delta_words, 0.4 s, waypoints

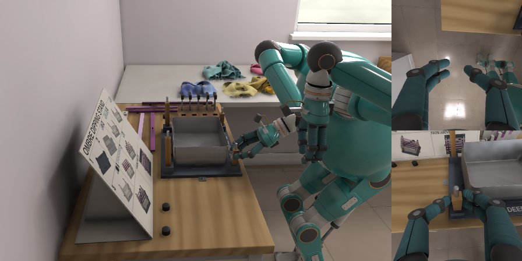R 150 569 1002, -83 56 -3, -5 -2 100, 20, tips 0 -19 145, 12 18 146, -12 18 146. L 281 421 748, 0 100 -1, -9 1 100, 26, tips 0 22 145, 12 -21 147, -12 -21 146. Base. Camera 648, 1 44 90, 100 -3 0

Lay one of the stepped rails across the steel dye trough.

R up 10 open 6t500498500i500502500m500502500 L left 1 tipaway 0 open 1t500499500i500500500m500501500 B500500500
